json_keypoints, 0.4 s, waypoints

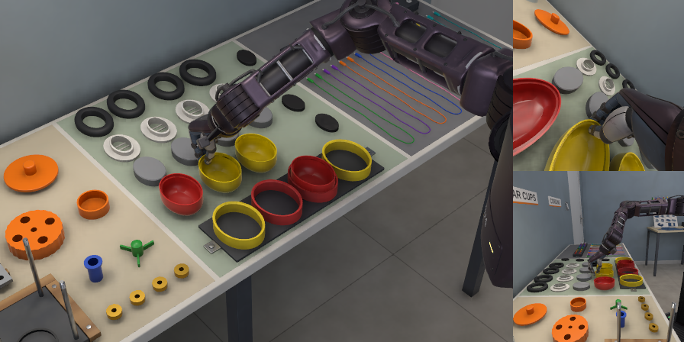R 583 -354 33, 0 0 -100, 71 -71 0, 0, tips 13 32 104, 20 43 106, 5 44 104, -8 34 54, -18 33 49. Base. Camera 372 806 1061, 7 -74 -67, -100 -9 -1
{"arm": {"points": [582.8, -354.4, 153.4, 575.9, -347.3, 33.3, 590.0, -361.5, 33.4], "thumb": [12.6, 32.0, 103.9], "index": [19.6, 43.4, 105.8], "middle": [5.3, 44.1, 104.3], "ring": [-8.4, 33.9, 54.3], "little": [-17.8, 33.1, 48.8]}, "base": [0.0, 0.0, 0.000]}

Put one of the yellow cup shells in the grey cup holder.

{"arm": {"points": [578.1, -342.2, 183.6, 571.2, -335.0, 63.6, 585.4, -349.1, 63.6], "thumb": [15.6, 51.6, 94.9], "index": [16.5, 32.6, 100.3], "middle": [4.3, 34.9, 100.0], "ring": [-8.3, 33.8, 50.9], "little": [-16.8, 33.1, 46.3]}}
